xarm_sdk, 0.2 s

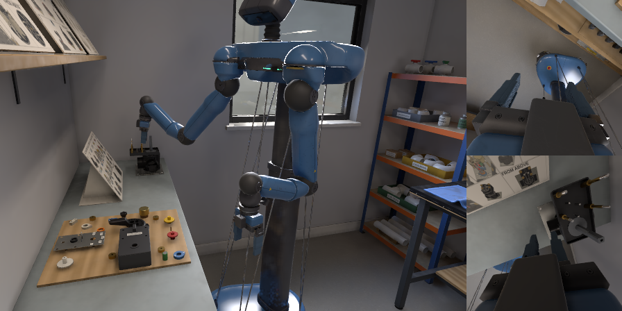R 282 -740 1083, 6 -16 -98, -47 -87 12, 27. L 300 234 940, 0 0 -100, 0 -100 0, 94. Base. Camera 903 920 1541, -58 -76 -30, -80 60 4
right.set_servo_cartesian([282.0, -740.3, 1083.2, 173.3, -7.5, -27.7])
right.set_gripper_position(247)
left.set_servo_cartesian([300.0, 234.0, 940.3, -179.9, -0.1, 0.2])
left.set_gripper_position(850)
base.move(0.0, 0.0, 0.0)

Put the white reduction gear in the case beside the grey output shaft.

right.set_servo_cartesian([312.6, -702.6, 1069.2, 174.3, -8.7, -31.3])
left.set_servo_cartesian([299.8, 234.1, 940.3, -179.9, -0.1, 0.2])
base.move(-0.1, -0.1, 0.0)
